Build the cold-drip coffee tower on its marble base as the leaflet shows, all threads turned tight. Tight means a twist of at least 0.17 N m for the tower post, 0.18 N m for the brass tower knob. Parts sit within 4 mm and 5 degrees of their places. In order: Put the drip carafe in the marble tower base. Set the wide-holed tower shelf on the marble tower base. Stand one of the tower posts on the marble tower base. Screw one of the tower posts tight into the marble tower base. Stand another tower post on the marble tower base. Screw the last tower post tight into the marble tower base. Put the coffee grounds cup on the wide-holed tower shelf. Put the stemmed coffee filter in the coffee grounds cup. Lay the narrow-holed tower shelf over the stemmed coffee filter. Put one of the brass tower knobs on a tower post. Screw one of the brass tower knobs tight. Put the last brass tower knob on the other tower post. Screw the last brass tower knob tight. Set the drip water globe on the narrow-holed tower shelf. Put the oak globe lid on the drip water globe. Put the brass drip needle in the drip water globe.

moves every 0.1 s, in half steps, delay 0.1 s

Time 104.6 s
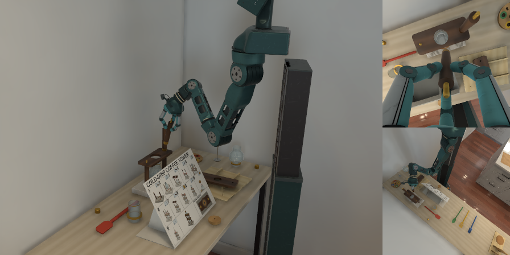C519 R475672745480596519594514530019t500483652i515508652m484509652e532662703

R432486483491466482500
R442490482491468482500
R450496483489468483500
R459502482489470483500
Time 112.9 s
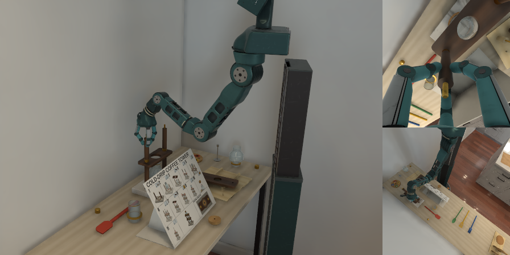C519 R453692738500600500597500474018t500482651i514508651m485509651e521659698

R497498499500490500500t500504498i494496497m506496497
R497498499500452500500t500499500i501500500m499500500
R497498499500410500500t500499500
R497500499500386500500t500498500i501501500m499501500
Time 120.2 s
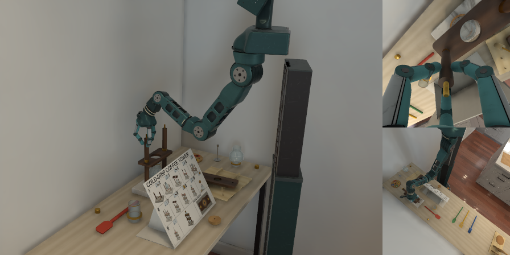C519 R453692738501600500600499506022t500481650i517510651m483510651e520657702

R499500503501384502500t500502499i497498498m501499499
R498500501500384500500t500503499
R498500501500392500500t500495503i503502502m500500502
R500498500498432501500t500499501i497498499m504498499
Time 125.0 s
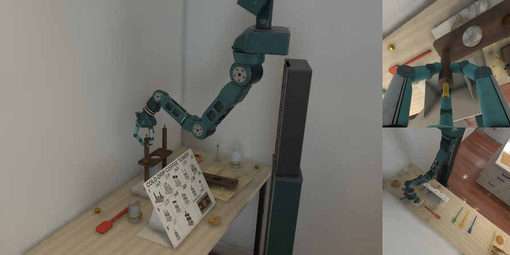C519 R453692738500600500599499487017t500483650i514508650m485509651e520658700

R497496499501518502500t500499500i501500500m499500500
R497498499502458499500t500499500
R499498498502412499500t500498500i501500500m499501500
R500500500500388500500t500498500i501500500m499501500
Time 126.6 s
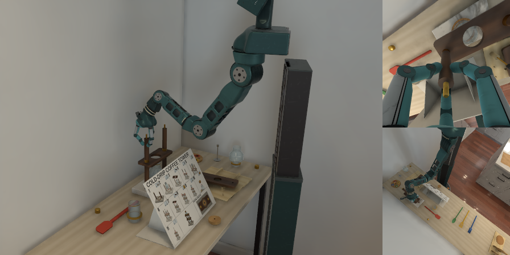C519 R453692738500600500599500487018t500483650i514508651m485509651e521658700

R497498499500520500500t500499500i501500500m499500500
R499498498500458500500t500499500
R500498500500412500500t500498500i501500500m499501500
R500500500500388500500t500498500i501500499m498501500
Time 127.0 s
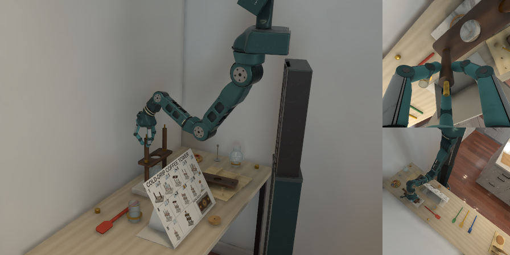C519 R453692738500600500600500505022t500481651i517510651m483510651e520657701

R498500501500384500500t500501500i498499499m501500500
R500500500500384500500
R500500500498390501500t500499502i500500502m501500501
R500500500498430501500t500501500i497498499m504497498
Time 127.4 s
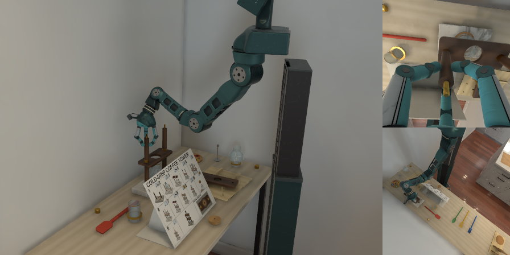C519 R453692738500600501565500576023t500480651i517510651m483510652e514649710

R500498500498482501500t500513494i483490490m518489489
R500500500500542500500t500524486i471483478m530483478
R500498500502588499500t500518490i476486483m525486483
R500496500502612499500t500514492i480488487m522487486
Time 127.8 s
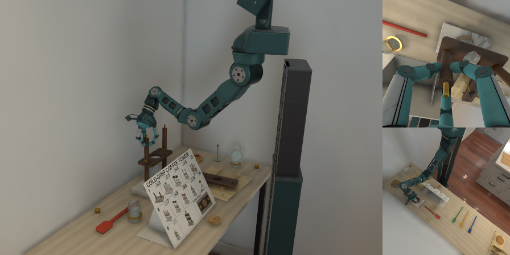C519 R453692738500600500578500563018t500483650i514508650m485509651e516651708

R500496500500616500500t500517491i477487485m524486484
R500496500501616502500t500520489i474485481m528484480
R499496498501608502500t500522487i471483478m531482477
R499496498501570502500t500523486i470483476m532482475
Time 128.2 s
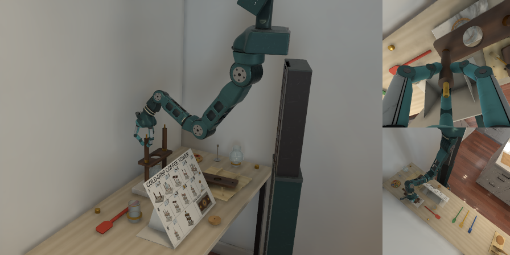C519 R453692738500600500599500487018t500483650i514508650m485509651e520658700

R497496499501528502500i469483476
hold
Rm532482475
Rt500518490i476486483m525486483
Rt500506497i491495495m509495495
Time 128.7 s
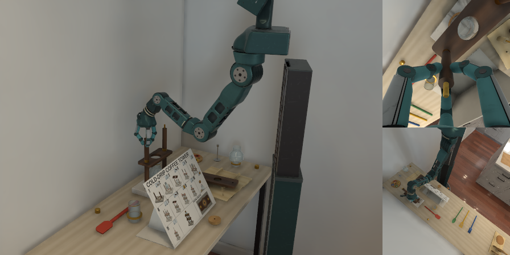C519 R453692738500600500597501474018t500483650i514508650m485509651e521659698

R499496498500490500500t500499500i501500500m499500500
R500496500499452498500t500499500
R500498500499410498500t500498500i501501500m499501500
R500500500500388500500t500498500m499501500
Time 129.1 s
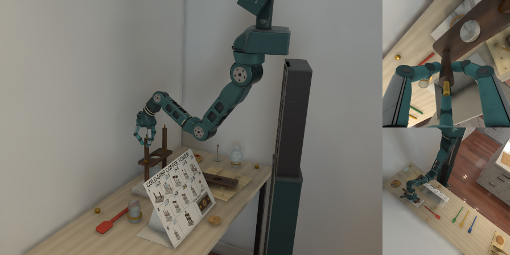C519 R453692738500600501600500505022t500481651i517510651m483510651e520657701

R500502500498384501500t500501499i498499499m501499499
R500500500498384501500t500502499
R498500501498392501500t500498502i502501501m500500501
R500498500500432500500t500500501i497498499m503498499
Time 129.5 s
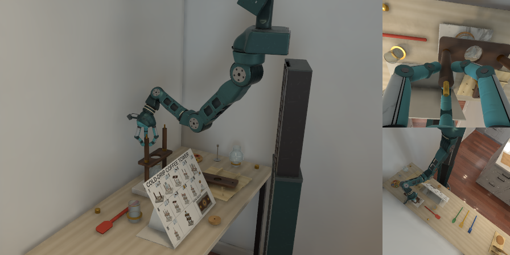C519 R452692738500600500565500576023t500480650i517510651m482510651e514649710

R500498500500482500500t500512495i483490491m518490491
R500500500500542500500t500523487i471483479m530483479
R500500500500588500500t500522487i471483478m530483478
R500498500500612500500t500515492i479488486m523487485
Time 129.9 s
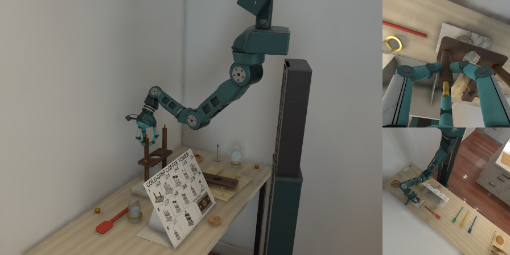C519 R452692738500600500578500562018t500483650i514508650m484509651e516651708

R499498498500616500500t500516491i477487484m524486483
R499498498500616500500t500519489i474485481m527484480
R499498498501608502500t500515492i479488486m523487485
R499498498501568502500t500505498i492496496m508495496
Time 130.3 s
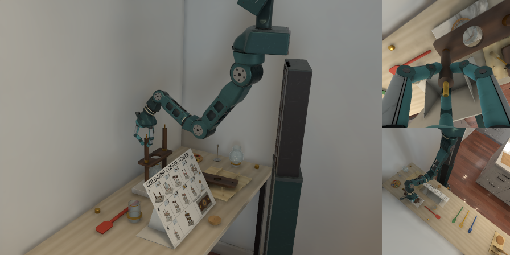C519 R453692738500600500599500487018t500483650i514508650m484509651e520658700

R497498499503520501500t500499500i501500500m499500500
R497498499502458499500t500499500m499501500
R499500498499412498500t500498500i501501500m499501500
R500500500499388498500t500498500m499501500
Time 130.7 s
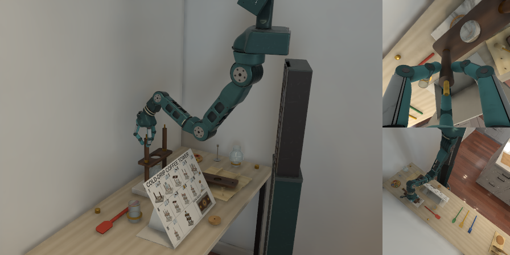C519 R453692738500600500600500505023t500481650i517510651m483510651e520657701

R500500500500384500500t500501500i497499499m501499500
R498500501498384501500
R500500500498392501500t500498502i502501501m500500501
R500498500498430501500t500501500i497498499m504498499
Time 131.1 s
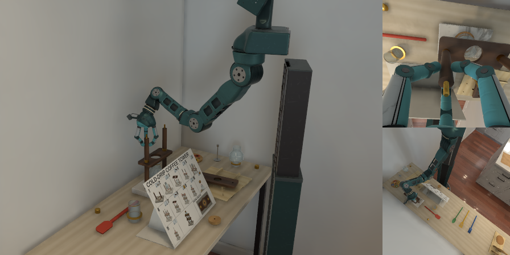C519 R453692738500600500565500576023t500480651i516509651m482510652e514649710

R500500500500482500500t500512495i483490491m518490490
R500500500500544500500t500523487i471483479m530483478
R500500500500588500500t500522487i471483478m530483477
R500498500500610500500t500516492i478488486m523487485
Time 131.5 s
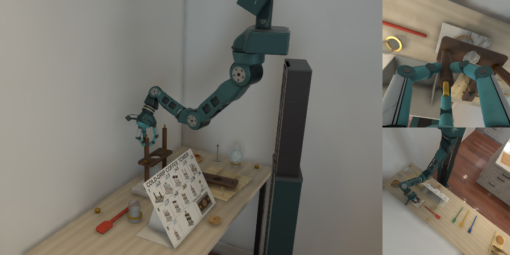C519 R453692738500600500578500563018t500483650i514508650m485509651e516651708

R500498500500616500500t500518490i476486483m526485482
R499498498501616502500t500520488i473484480m529483479
R499498498503608501500t500517491i477487485m524486484
R499498498501568502500t500506498i492495496m509495496
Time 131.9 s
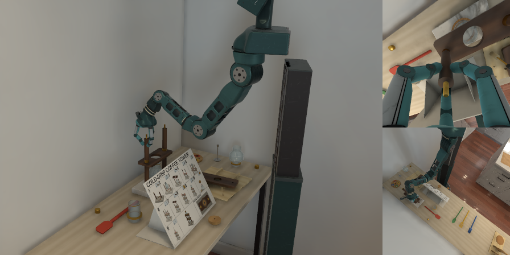C519 R453692738500600500599500487018t500483650i514508650m485509651e520658700

R497498499500520500500t500499500i501500500m499500500
R499498498500458500500t500499500m499501500
R499500498499412498500t500498500i501501500m499501500
R500500500500388500500t500498500m499501500
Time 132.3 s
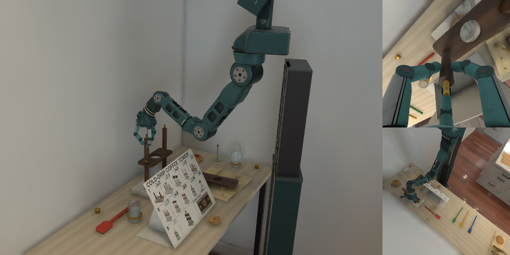C519 R453692738500600500600500505023t500481651i517510651m483510651e520657701

R498500501500384500500t500501499i498499499m501499499
R500500500500384500500t500502499i497498499
R500498500498392501500t500499502i500500501m500500501
R498498501498430501500t500496502i502501501m498501501
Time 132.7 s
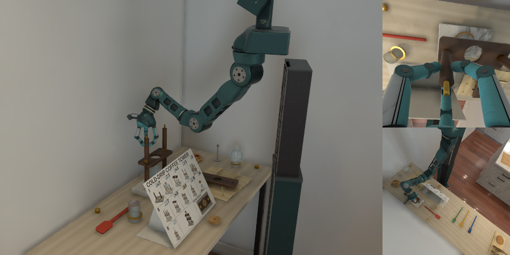C519 R453692738500600501565500576023t500480651i517510651m483510651e514649710

R498500501498482501500t500507497i488493494m512493494
R500502500500542500500t500520489i475485483m526485483
R502500499502588499500t500527484i467481474m534480474
R502498499500612500500t500522488i471483479m531482478
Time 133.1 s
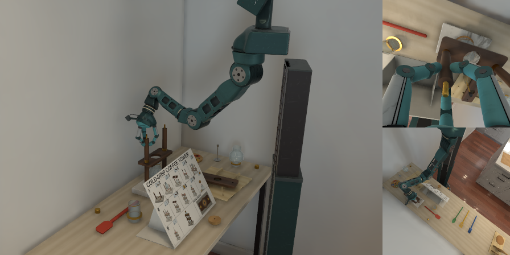C519 R452692738500600500578500563018t500483650i514508650m484509650e516651708

R499498498500616500500t500517492i477487485m525486484
R499498498500616500500t500520489i474485481m528484480
R499498498501608502500t500522487i471483477m531482476
R499498498501570502500t500524485i469482475m532481474
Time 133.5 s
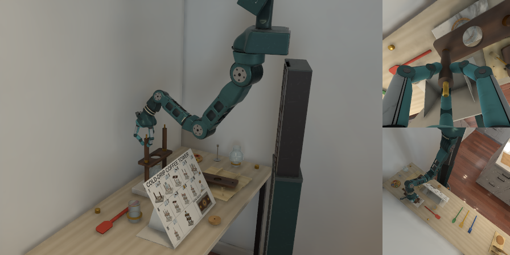C519 R453692738500600499599500487018t500483650i514508650m484509651e520658700

R497496499503530501500t500524486
hold
Rt500523486
Rt500518490i476486483m526485482
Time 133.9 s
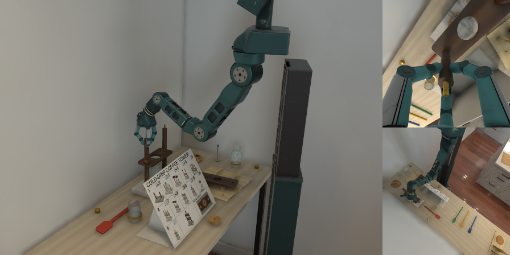C519 R453692738500600500597500474017t500483650i514508650m484509651e521659699

R497498499500498500500t500506497i491495495m510495495
R497498499500490500500t500499500i501500500m499500500
R499498498500452500500t500499500
R499498498500410500500t500498500i501500500m499501500
R500500500500388500500t500498500i501500500m498501500
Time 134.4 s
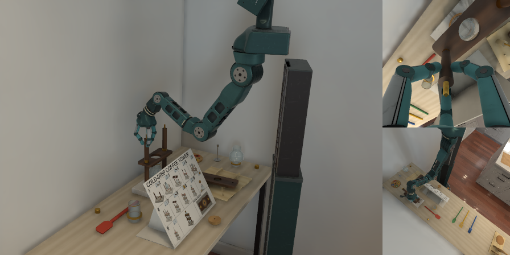C519 R453692738500600500600500496022t500481650i516509651m483510651e520657701

R498500501500384500500t500502499i498499499m501500500
R498500501500384500500i497498499
R498498501498392501500t500498502i502501501m500500501
R500498500498432501500t500500501i496498499m504498499
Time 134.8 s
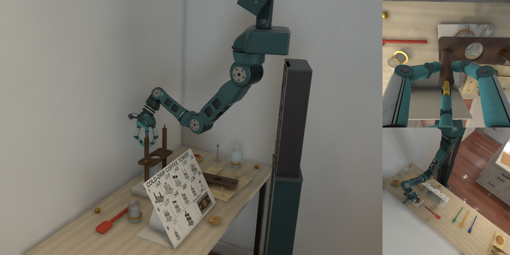C519 R452692738500600500571500570022t500481650i516509651m483510651e514649710

R500500500500482500500t500511495i482490490m518490490
R500500500502542499500t500523487i470483478m530483478
R500500500500588500500t500522487i471483477m530483477
R500498500500612500500t500515492i478488485m523487485
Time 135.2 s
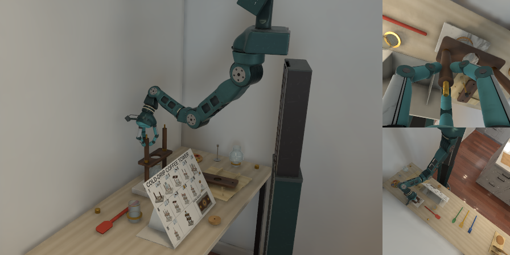C519 R453692738500600500571500570018t500483650i514508650m485509651e516651708

R499498498500616500500t500516492i477487485m524486484
R499498498501616502500t500519490i474485482m527485481
R499498498501608502500t500515492i479488486m522487486
R497498499501568502500t500505498i492495496m508495496
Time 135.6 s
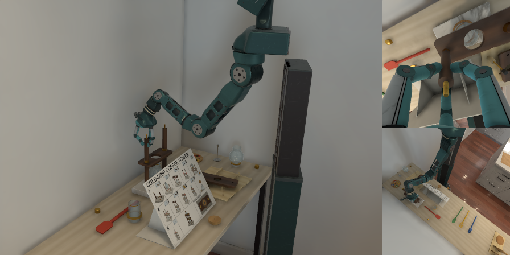C519 R453692738500600500600500496018t500483650i514508650m485509650e521658700

R497498499502518499500t500499500i501500500m499500500
R499498498502458499500t500498500
R500498500499412498500t500498500i501501500m499501500
R500500500500388500500i500500499
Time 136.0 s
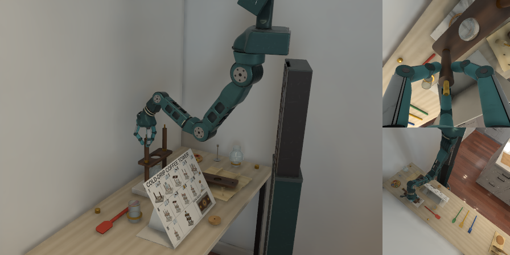C519 R453692738500600501600500496022t500480650i517510651m483510651e520657701

R498500501498384501500t500496502i501501501m498501501
R498500501498384501500t500497502i503502502m497501502
R498498501498392501500t500499502i503502502m500500502
R500500500500432500500t500504501m502499501
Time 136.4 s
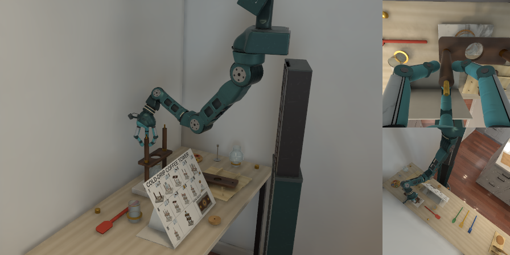C519 R452692738500600500571500570028t500477652i519511652m481511652e514649710

R500500500500482500500t500501500i498499499m502499499
R502500499500542500500t500508496i487493494m511493494
R501498502500588500500t500516492i477487487m522487487
R502500499500612500500t500523487i471483480m530483479
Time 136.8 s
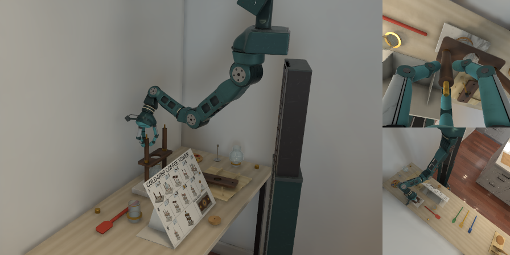C519 R453692738500600500571500570020t500482651i515509651m484509652e516651708

R499498498500616500500t500524486i470483478m531482476
R499498498500616500500t500522487i472484480m530483478
R499498498503608501500t500516492i479488487m523487486
R499498498503568501500t500505497i492496496m508495496
